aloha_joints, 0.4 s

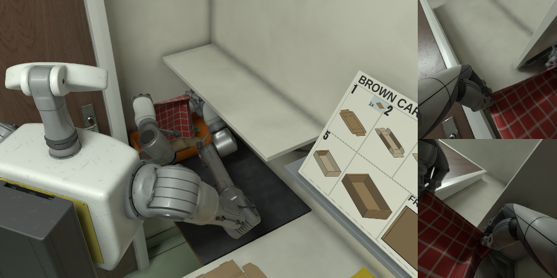R joints 32 20 -38 77 17 43 26, 716 -19 271, 56 82 7, -4 -6 100, 0, tips 17 41 135, 26 54 136, 6 52 136, -11 51 131. L joints 30 5 -51 107 -74 -104 61, 571 103 287, 67 53 -52, -40 -34 -85, 0, tips 17 -42 135, 25 -53 135, 7 -53 136, -11 -51 132. Torso joints 737. Base. Camera -462 -523 1108, 72 27 -64, 34 -94 -1
[0.522, 0.093, -0.887, 1.868, -1.294, -1.818, 1.069, 0.00, 0.017, -0.042, 0.135, 0.025, -0.053, 0.135, 0.007, -0.053, 0.136, -0.011, -0.051, 0.132, 0.564, 0.357, -0.669, 1.350, 0.291, 0.759, 0.445, 0.00, 0.017, 0.041, 0.135, 0.026, 0.054, 0.136, 0.006, 0.052, 0.136, -0.011, 0.051, 0.131, 0.737, 0.000, 0.000, 0.000]

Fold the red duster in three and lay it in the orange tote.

[0.551, 0.076, -0.873, 1.811, -1.284, -1.802, 1.081, 0.00, 0.019, -0.058, 0.129, 0.023, -0.045, 0.132, 0.006, -0.047, 0.133, -0.011, -0.051, 0.132, 0.601, 0.362, -0.675, 1.278, 0.307, 0.809, 0.465, 0.00, 0.019, 0.059, 0.129, 0.023, 0.043, 0.131, 0.006, 0.046, 0.133, -0.011, 0.051, 0.131, 0.737, 0.000, 0.000, 0.000]
